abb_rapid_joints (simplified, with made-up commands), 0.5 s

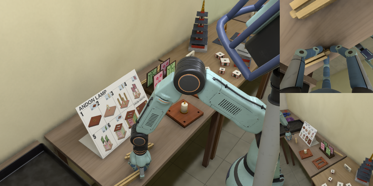R joints -30 44 106 -9 24 -160, 391 250 17, 0 0 -100, -95 -32 0, 25, tips 0 -20 146, 17 10 146, -18 11 146. Torso joints 278. Base. Camera -118 803 1104, 52 -57 -63, -75 -66 -2
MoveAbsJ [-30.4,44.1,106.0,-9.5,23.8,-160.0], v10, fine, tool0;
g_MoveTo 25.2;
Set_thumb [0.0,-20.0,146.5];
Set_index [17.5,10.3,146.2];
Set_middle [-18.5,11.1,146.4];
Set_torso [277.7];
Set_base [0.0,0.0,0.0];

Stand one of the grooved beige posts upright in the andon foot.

MoveAbsJ [-30.6,42.9,106.1,-9.2,24.7,-160.2], v20, fine, tool0;
g_MoveTo 8.0;
Set_thumb [0.0,-17.3,146.2];
Set_index [14.8,8.8,145.6];
Set_middle [-15.4,8.1,145.3];
Set_base [0.2,0.2,0.0];
